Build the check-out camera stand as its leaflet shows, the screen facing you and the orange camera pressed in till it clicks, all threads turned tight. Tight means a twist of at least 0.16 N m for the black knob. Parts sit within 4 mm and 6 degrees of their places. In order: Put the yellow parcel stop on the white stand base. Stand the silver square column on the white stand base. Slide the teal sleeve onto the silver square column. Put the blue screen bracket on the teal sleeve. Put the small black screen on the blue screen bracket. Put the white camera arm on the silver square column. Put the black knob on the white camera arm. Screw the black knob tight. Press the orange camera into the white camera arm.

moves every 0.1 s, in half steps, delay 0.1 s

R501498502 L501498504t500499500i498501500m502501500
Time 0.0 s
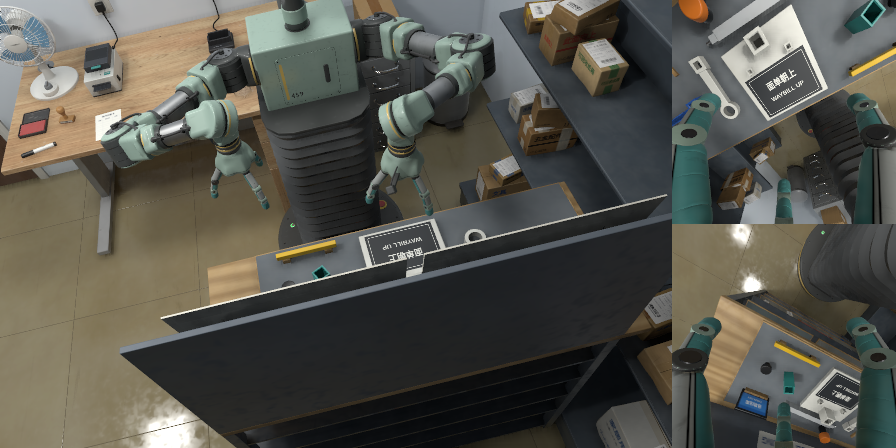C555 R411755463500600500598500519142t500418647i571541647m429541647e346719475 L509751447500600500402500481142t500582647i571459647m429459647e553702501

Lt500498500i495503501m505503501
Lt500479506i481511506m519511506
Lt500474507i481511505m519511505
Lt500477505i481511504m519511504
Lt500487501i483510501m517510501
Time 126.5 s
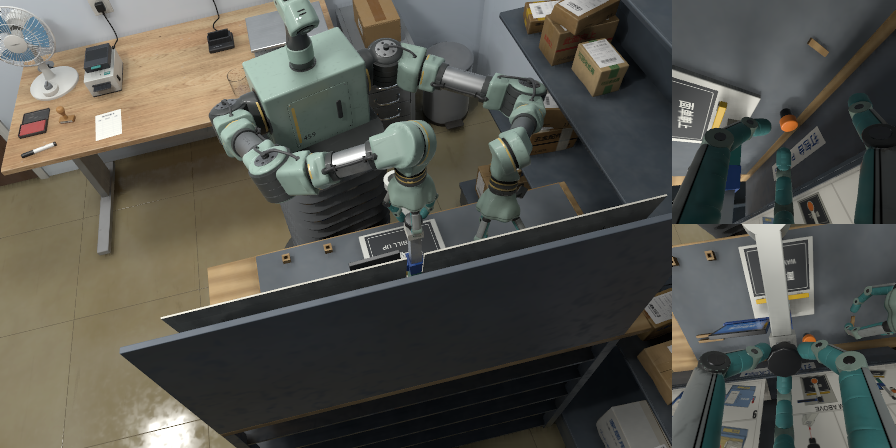C555 R512734413502600500590498456033t500475646i522512646m480512646e445699424 L557773418486591460595500468073t500583646i521487647m478487647e587741505

R497500503500498500500t500508497i491493496m507495497
R497500503500494500500t500501500i499500500m501500500
R497500503498488501500t500499500i501501500m499501500
R496500501498476501500t500497500i502501500m498501500
R496500501497440499500t500496500i503501500m497502500e504502501
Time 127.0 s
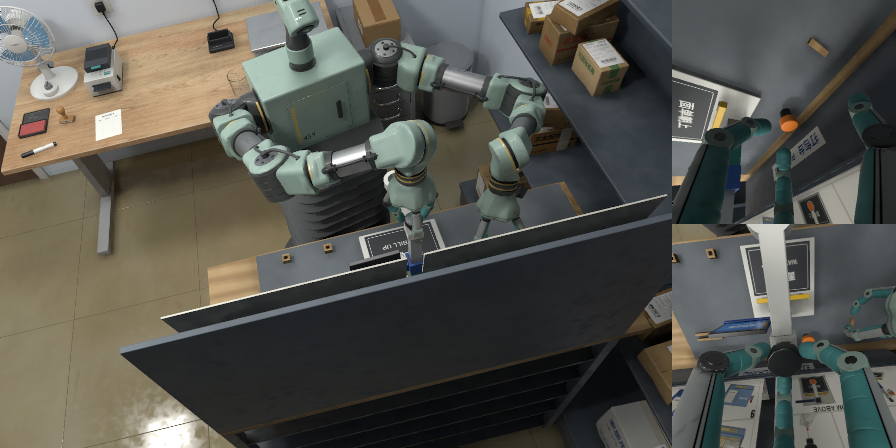C555 R512734413502600500592498462037t500473647i524514647m479513646e445698424 L557773418486591460595500468073t500583646i521487647m478487647e587741505

R496500501497398499500t500495500i504501500m495503500
R494498502497368499500t500497500
R494496502496354499500i501501500
R495496504496350499500m498501500
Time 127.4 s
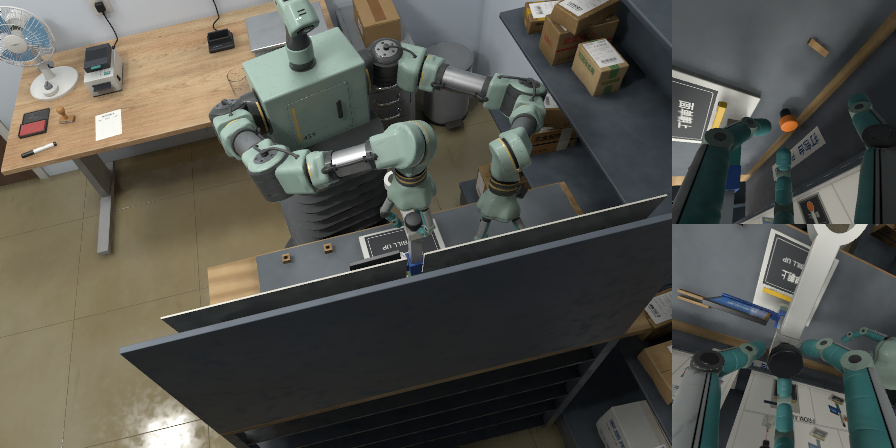C555 R512734413503600500599497513046t500469647i527515647m474515646e444698424 L557773418486591460595500468073t500583646i521487647m478487647e587741505

R497498503496348499500
R496498501496348501500
R496498501496348501500
R496496501496346501500
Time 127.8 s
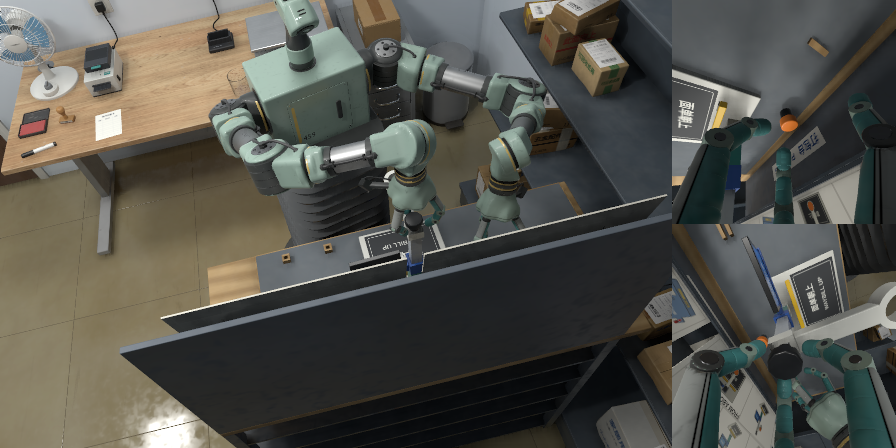C555 R512734413502600500556499583047t500469647i527516647m473516646e443694425 L557773418486591460595500468073t500583646i521487647m478487647e587741505

R497498503496346499500e504494505
R497498503497346499500
R496498501497348499500
R496498501498348501500
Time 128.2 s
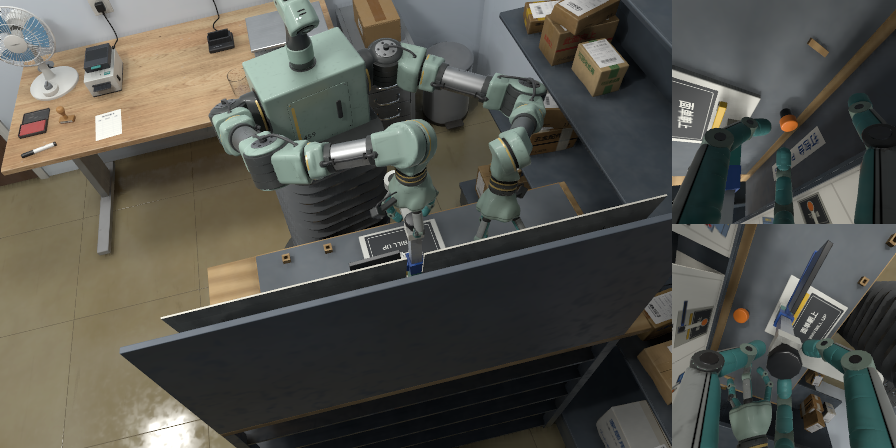C555 R512734413502600500475500597047t500469647i527516647m473516646e443692426 L557773418486591460595500468073t500583646i521487647m478487647e587741505

R496498501496348499500
R497498503496348499500
R495498504496348499500
R494496502496348499500
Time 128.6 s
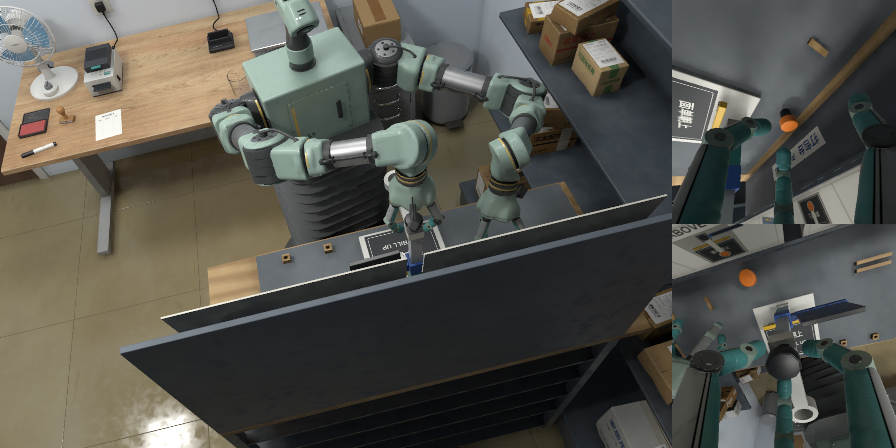C555 R512734413502600500411502545047t500469647i527516647m473516646e443690428 L557773418486591460595500468073t500583646i521487647m478487647e587741505

R494496502496348499500
R496498501498348501500
R496498501498346501500
R496498501496346501500e510502503
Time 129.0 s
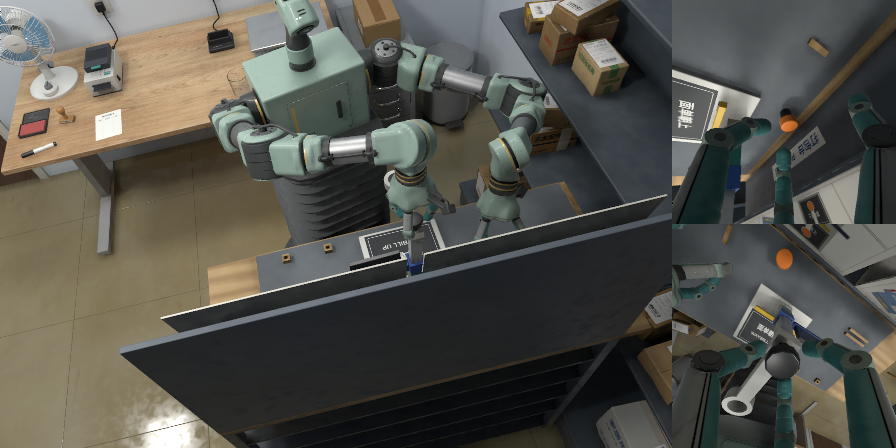C555 R512734413502600500407502463047t500469647i527516647m473516646e443688429 L557773418486591460595500468073t500583646i521487647m478487647e587741505

R497498503496346499500
R497498503496348499500
R496498501497352499500
R496498501498372501500
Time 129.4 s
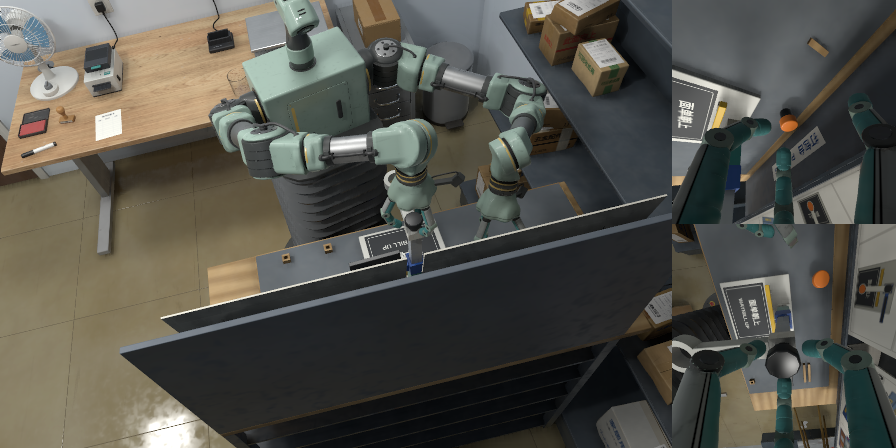C555 R512734413502600500467500406047t500469647i527516647m473516646e443687429 L557773418486591460595500468073t500583646i521487647m478487647e587741505

R496498501498398501500
R497498503498436501500
hold
hold
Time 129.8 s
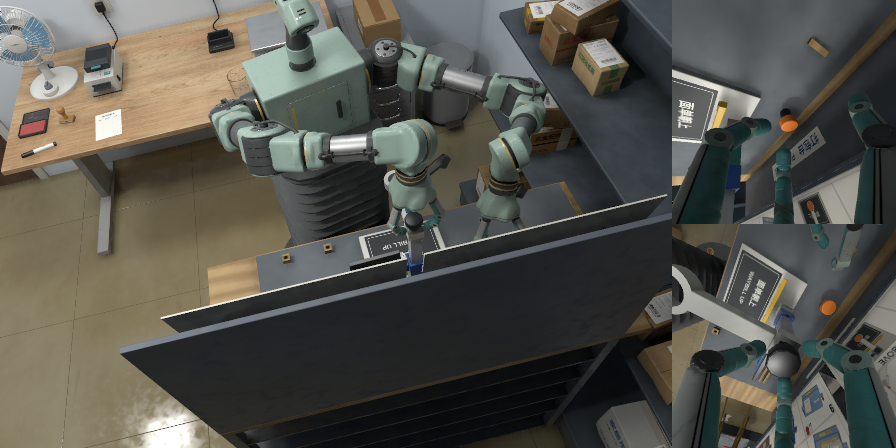C555 R512734413502600500522499402047t500469647i527516647m473516646e443686430 L557773418486591460595500468073t500583646i521487647m478487647e587741505

hold
hold
R494498502500504500500t500504500i496498500m503498500
R494498502500506500500t500505500i495497500
R494498502500510500500t500505500m503498500
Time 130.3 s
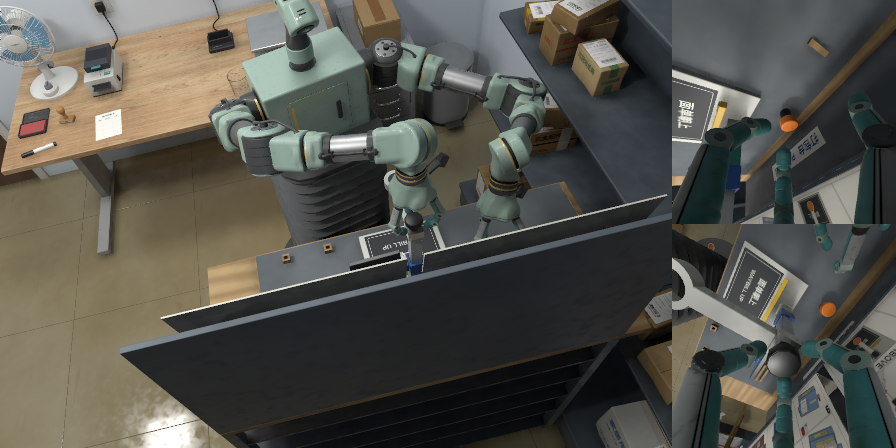C555 R512734413502600499522499402043t500471647i526515647m474515646e443686430 L557773418486591460595500468073t500583646i521487647m478487647e587741505

R496498501502514499500t500505500i495497500m503498500
R496498501502526499500t500501500i499500500m503498501
R496498501502542499500m503498501
R496498501502576499500m504497500
